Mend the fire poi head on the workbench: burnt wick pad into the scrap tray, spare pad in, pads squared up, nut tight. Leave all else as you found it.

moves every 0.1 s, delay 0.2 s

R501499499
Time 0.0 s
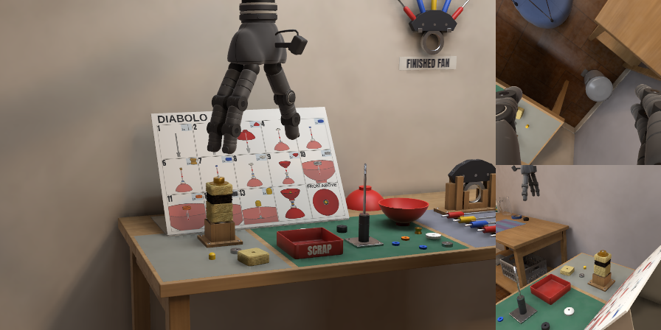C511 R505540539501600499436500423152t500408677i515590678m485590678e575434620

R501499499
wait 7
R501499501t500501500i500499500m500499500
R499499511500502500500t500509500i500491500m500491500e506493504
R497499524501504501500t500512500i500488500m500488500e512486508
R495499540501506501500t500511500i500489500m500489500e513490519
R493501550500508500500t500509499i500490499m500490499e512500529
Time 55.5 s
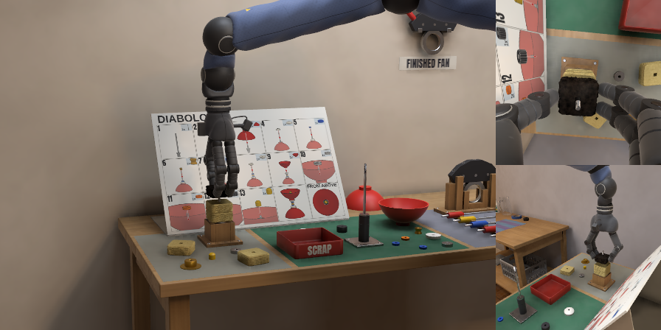C511 R483588674499600500534500406052t500462677i515536678m485536678e590473673

R519477491500488499500
R530491488500485500500
R538498485500484500500
R543505482500483499500
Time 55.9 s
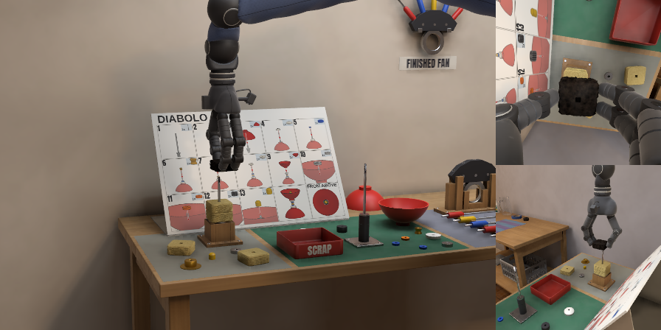C511 R487573672500600500542500409052t500462676i515536678m485536678e594462673

R544509480499483499500e527494520
R545514480499483499500e527497520
R544517481499483499500e525501519
R544521482499483499500e522505518
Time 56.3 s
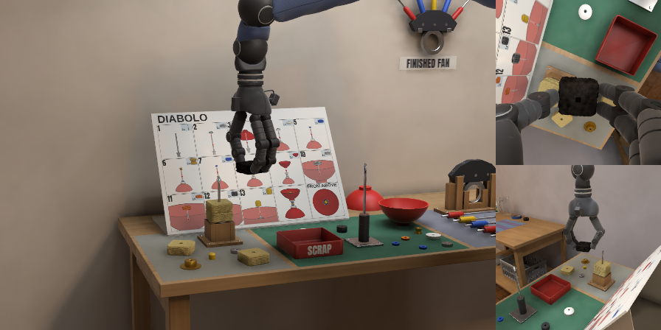C511 R504575665499600500563501422052t500462676i515536678m485536678e608457683

R541524483499484499500
R538530484500485499500
R532534485500486500500
R522535490499488500500
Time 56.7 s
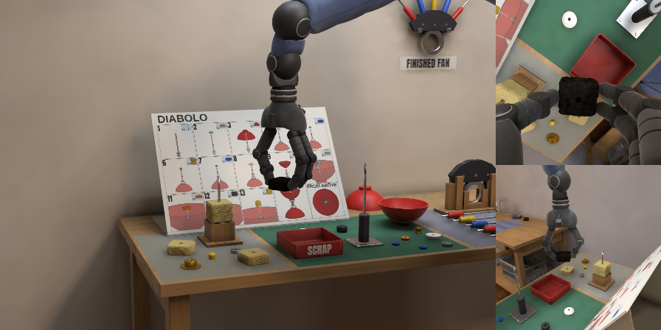C511 R523584658500600500580500440052t500462676i515536678m485536678e618458691

R513533493499491499500e498519506
R505524497e495513502
R501513498500499500500
R500504498
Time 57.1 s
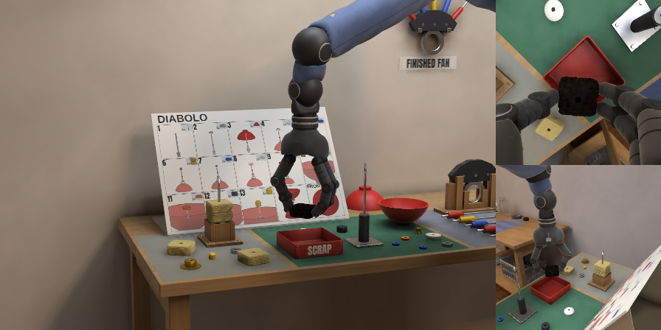C511 R533599654500600500589500455052t500462676i515536678m485536678e620465695

hold
hold
hold
R502504503
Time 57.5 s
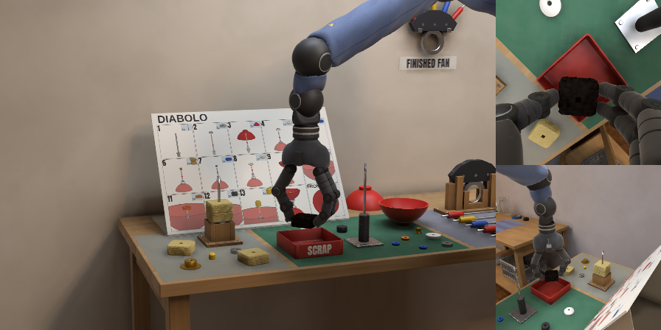C511 R533603654500600500590500456052t500462676i515536678m485536678e619467695

R504512507500501500500
R504522505
R502528501
R500526499
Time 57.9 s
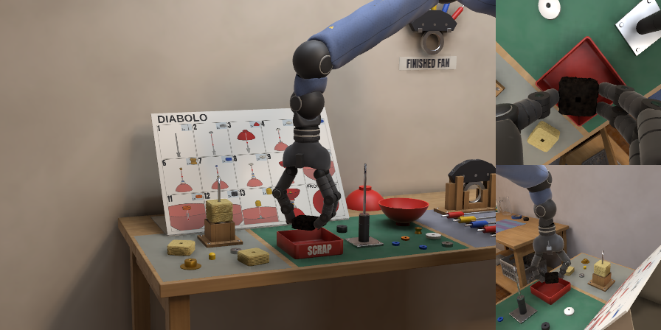C511 R534605655500600500590500455052t500462676i515536678m485536678e620468696

R500517498
R501507498
hold
hold
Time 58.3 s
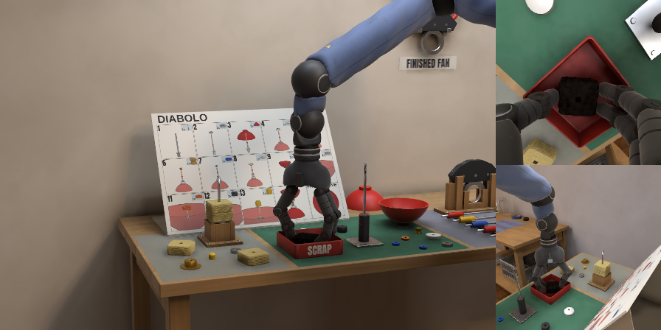C511 R534616656500600499589500455052t500462676i515536678m485536678e618476697

hold
Rt500506499i500495499m500495499
Rt500502500i500498500m500498500
R500499499t500499500i500501500m500501500
Rt500498500i500502500m500502500
Rt500497500i500504500m500504500
Ri500503500m500503500
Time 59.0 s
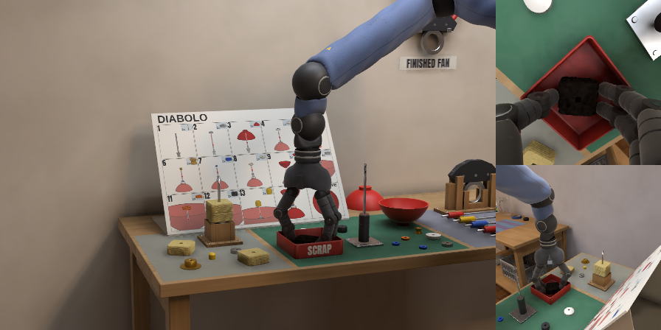C511 R534617656500600500589500455053t500461677i515537678m485537678e618476697

hold
hold
R500498498
R500493498
R500486499e501491498
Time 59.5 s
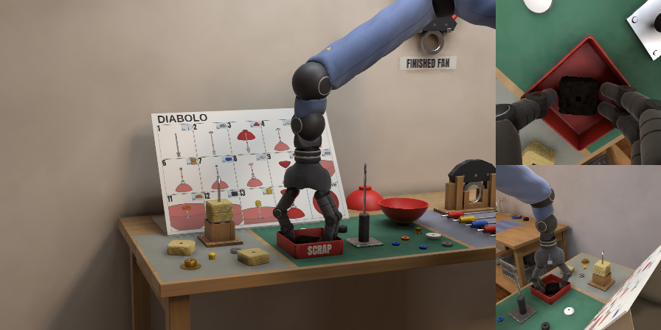C511 R534617656500600500589500455059t500458677i515540678m485540678e618476697

R500478499
R499473498501501500500t500496500i500504500m500504500
R493474493500506500500t500494500i500506500m500506500
R484477487500511500500t500494500m500506500
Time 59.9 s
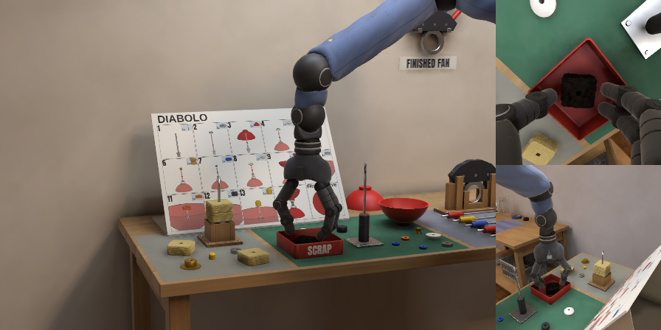C511 R534610656500600500589500455059t500458677i515540678m485540678e619472696

R474484479500514499500
R466489473500516499500e468503479
R463495470500517500500e465507477
R463497469501517501500e466510477
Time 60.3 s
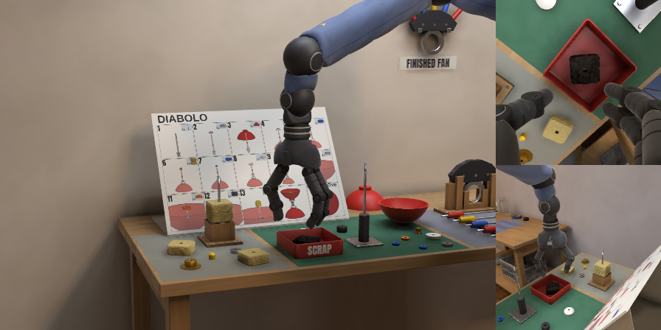C511 R526602649500600500581500441071t500452677i515546678m485546678e615469693

R465501470501517501500e467513477
R466505472500517500500
R473511478500515500500
R481515483500512501500
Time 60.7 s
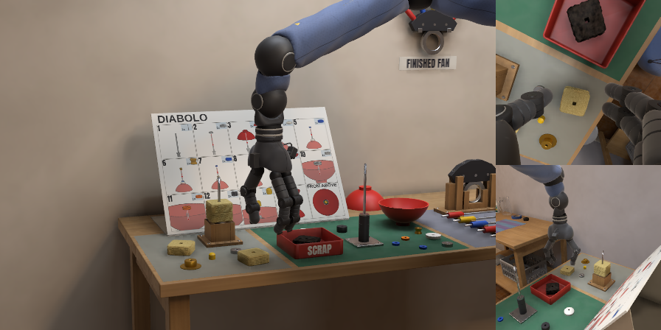C511 R510602638500600500563500422072t500452677i515546678m485546678e600472683

R491514491500507501500
R498509497
R500504499
R500501499
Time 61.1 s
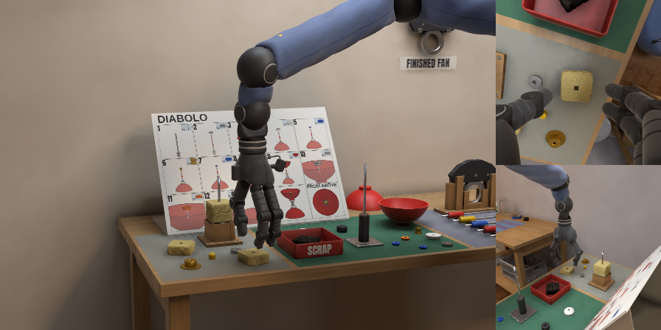C511 R503608632501600500551499414072t500452677i515546678m485546678e592479677

hold
hold
R500505500
R501513502501501500500t500504500i500496500m500496500
R501520502t500505500i500495500m500495500
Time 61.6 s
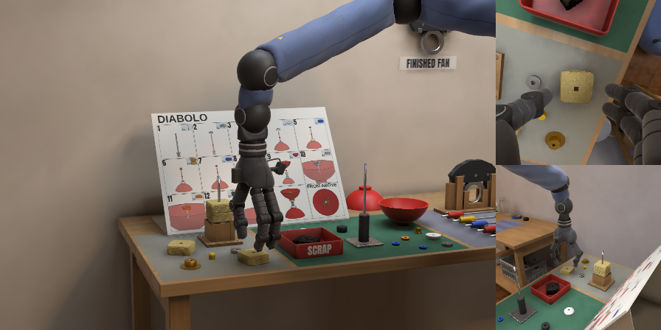C511 R503609632500600500551500414072t500452677i515546678m485546678e591480677

R500522500t500505500i500495500m500495500
R500515498t500505500i500495500m500495500
Rt500505500i500495500m500495500
R501498499500500501500t500505500i500495500m500495500
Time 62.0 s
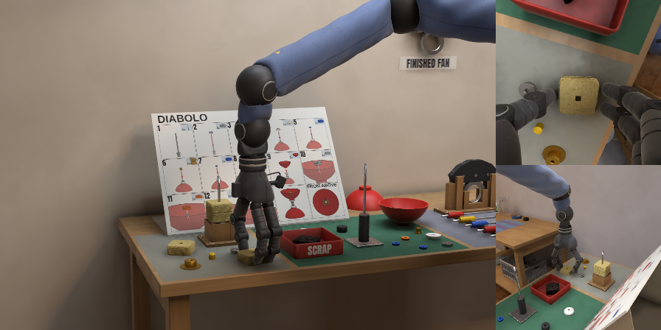C511 R503618633501600500550500413063t500457677i515542678m485542678e590485677

Rt500505500i500495500m500495500
Rt500506500i500495500m500495500
Rt500501500i500499500m500499500
Rt500504499i500497499m500498499
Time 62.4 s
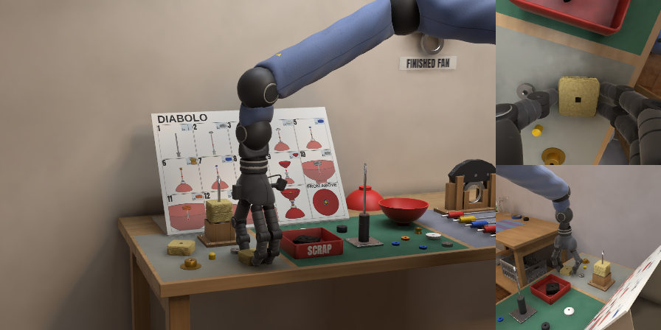C511 R503618633500600500550500413054t500461677i515537678m485537678e591486677

R500493498t500507498i500495499m500495499e498495497
R500486499t500509498i500493499m500494499
R499471501
R498460504500501500500t500509498m500493499
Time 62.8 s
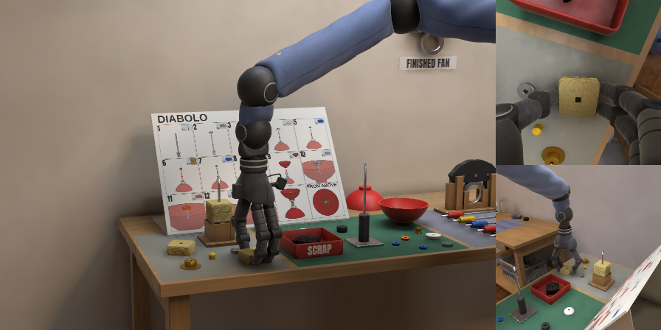C511 R503617633500600500550500413052t500462677i515537678m485537678e590485677

R494453509500502500500
R491452516500503499500i500493498
R489455522500503499500e504476496
R486457526500503500500e503477495
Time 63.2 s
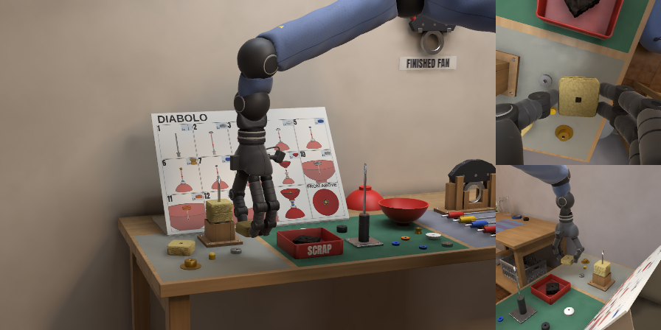C511 R502600636499600500549500413052t500463677i515537678m485537678e593476678

R484461530501504500500
R483463533501504500500
R482467536500504500500
R482472537500505499500e493485486
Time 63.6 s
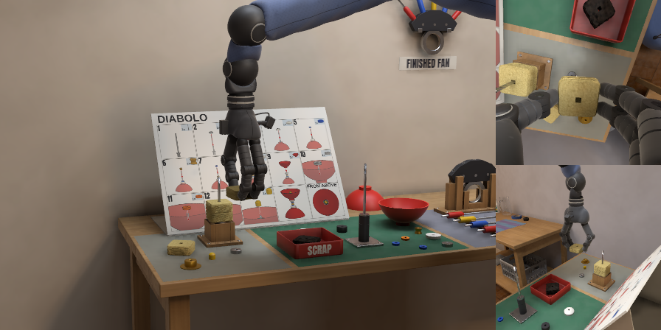C511 R495583649500600500544500410052t500463677i515536678m485536678e596466677

R480477539501505500500e488483480
R479482539501505500500e486492481
R484496532501504500500
R489508522501504500500
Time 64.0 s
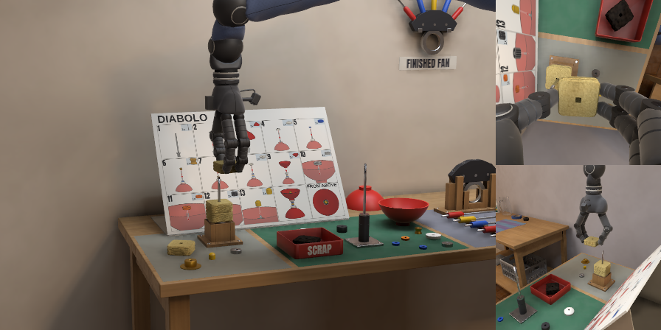C511 R487572665500600499538499407052t500463677i515536678m485536678e594459672

R494514511
R498513503
R501507498
R501501497501500501500
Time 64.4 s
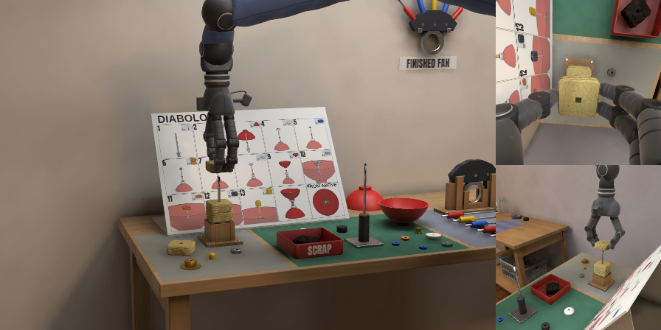C511 R483575674501600499533499406052t500463677i515536678m485536678e590462669

hold
hold
hold
R500500499
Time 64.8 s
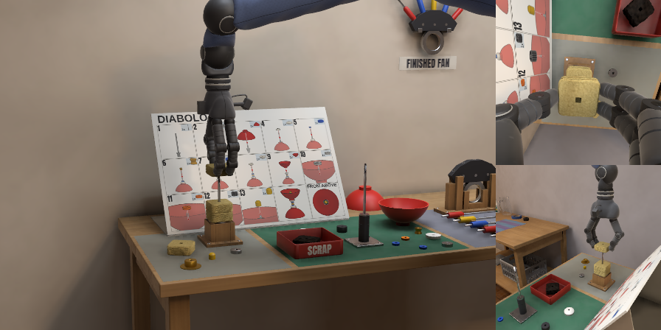C511 R483577674500600500533500406052t500463677i515536678m485536678e590463669

R500500499
R500501499
R501503498
R501504498
R500504498
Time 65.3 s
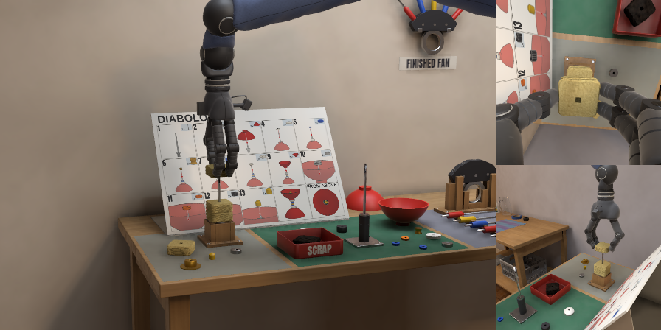C511 R483577674500600500534500406052t500463677i515536678m485536678e590464669

R500504499
R501504499
hold
hold
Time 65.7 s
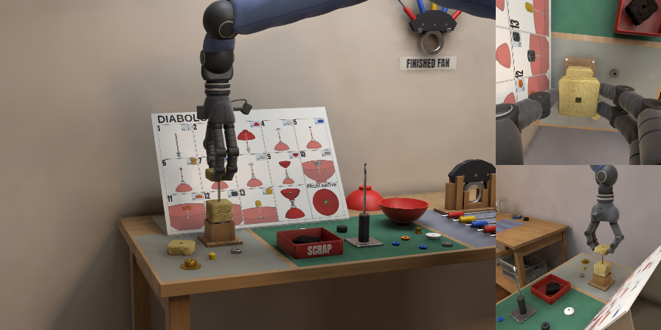C511 R483580674500600500534500406052t500463677i515536678m485536678e590465670

R500498498
hold
R500500498
R501509498
R501517499
